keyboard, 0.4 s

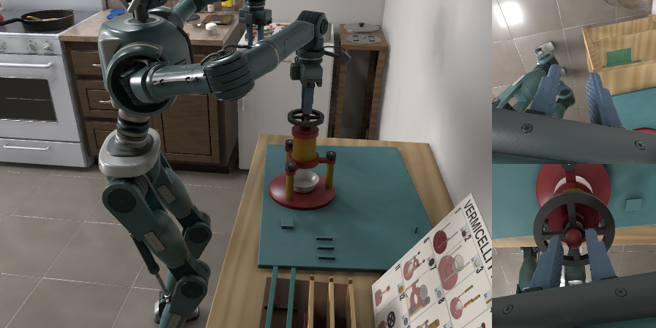R 151 483 1123, 0 100 -1, 6 -1 -100, 26. L 28 474 1676, 0 100 0, 85 0 -53, 31. Base. Camera 1608, -1 50 86, 100 1 0

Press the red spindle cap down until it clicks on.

R> r10
